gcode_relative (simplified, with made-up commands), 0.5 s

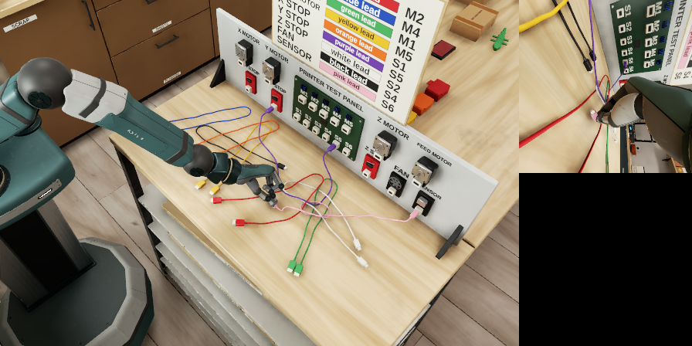R 542 527 24, 60 6 -79, 13 98 18, 0, tips 14 41 125, 18 48 124, 6 43 72. Base. Camera 1023 33 1009, -45 42 -78, 69 73 -1

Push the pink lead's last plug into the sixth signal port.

G91 G1 X0.0 Y5.4 Z-1.5
M100 (index) 0.3 -1.4 0.2
M100 (middle) 0.0 0.1 -2.5
